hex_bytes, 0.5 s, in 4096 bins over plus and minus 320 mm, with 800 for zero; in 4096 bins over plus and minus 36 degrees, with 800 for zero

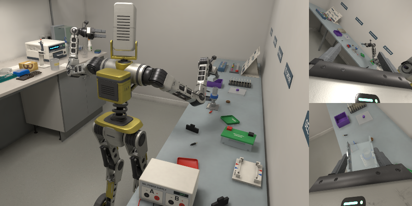R 443 563 1773, 45 64 62, 81 0 -58, 76. L -360 308 1892, 99 7 13, 15 -43 -89, 110. Base. Camera 833, 1 41 91, 100 -3 0

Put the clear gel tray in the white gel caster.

8008008008008008005F680080080080080080000042B7A6A5A
